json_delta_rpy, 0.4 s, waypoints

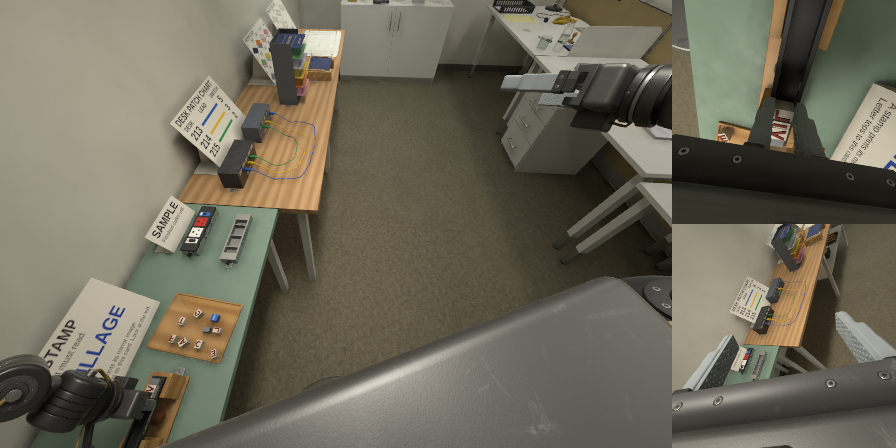R 419 -453 640, 91 18 -36, 4 -93 -37, 110. L 287 396 107, 0 0 -100, 39 92 0, 21. Camera 120 -23 844, 57 -19 -80, -32 -95 0

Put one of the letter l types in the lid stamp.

{"right": {"position": {"x": 0.1, "y": -0.1, "z": -0.1}, "rotation": {"roll": 0.0, "pitch": 0.0, "yaw": -0.1}}, "left": {"position": {"x": 1.6, "y": -1.6, "z": -1.1}, "grip": 0.16}}
